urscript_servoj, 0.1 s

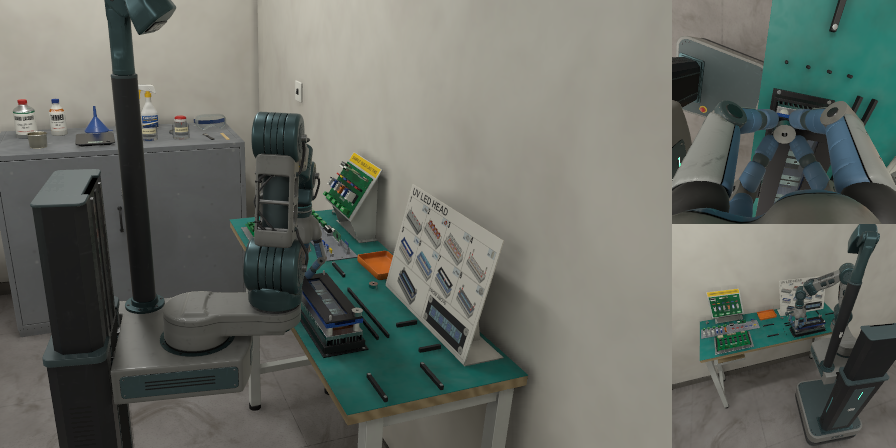R joints 7 -78 1 127 0 51 95, 319 254 99, 0 1 -100, 91 -41 0, 26, tips 0 -22 156, 22 0 157, 0 24 156, -23 0 157. Torso joints 536. Base. Camera 92 -1200 792, 20 91 -36, 98 -20 3
servoj([0.1300, -1.3695, 0.0249, 2.2130, -0.0021, 0.8983, 1.6666])
rq_move(213)
set_thumb([0.000, -0.022, 0.156])
set_index([0.022, 0.000, 0.157])
set_middle([0.000, 0.024, 0.156])
set_ring([-0.023, 0.000, 0.157])
set_torso([0.536])
set_base([0.000, 0.000, 0.0000])

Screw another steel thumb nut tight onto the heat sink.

servoj([0.1421, -1.3802, 0.0332, 2.2037, -0.0061, 0.9006, 1.1624])
set_thumb([0.000, -0.024, 0.156])
set_index([0.024, 0.000, 0.157])
set_middle([0.000, 0.023, 0.156])
set_ring([-0.024, 0.000, 0.157])
set_base([0.000, 0.000, -0.0002])
